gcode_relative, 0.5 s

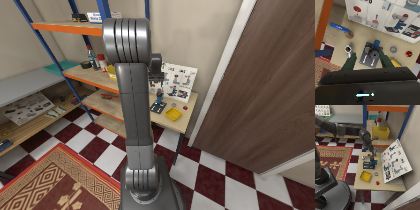R 592 -195 201, 34 -9 -93, -28 -96 -1, 66. Base. Camera -81 -29 624, 72 -19 -67, -25 -97 0

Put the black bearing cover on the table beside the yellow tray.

G91 G1 X-9.7 Y-18.0 Z-55.1 A0.2 B0.1 C0.2 S65.6
